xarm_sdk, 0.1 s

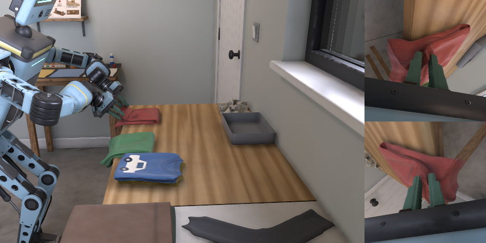R 531 -65 45, 65 36 -66, -71 1 -70, 13. L 539 73 42, 66 -34 -67, 72 1 70, 13. Base. Camera 747 -1608 602, 4 93 -36, 100 -5 0
right.set_servo_cartesian([531.0, -64.6, 45.5, -133.4, 15.4, -74.9])
right.set_gripper_position(100)
left.set_servo_cartesian([539.1, 72.9, 41.5, 133.9, 14.6, 76.1])
left.set_gripper_position(104)
base.move(0.0, 0.0, 0.0)

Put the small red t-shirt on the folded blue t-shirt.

right.set_servo_cartesian([531.0, -64.5, 45.5, -133.3, 15.3, -74.9])
left.set_servo_cartesian([539.2, 72.9, 41.7, 133.9, 14.6, 76.1])
base.move(-5.0, 0.0, 0.0)
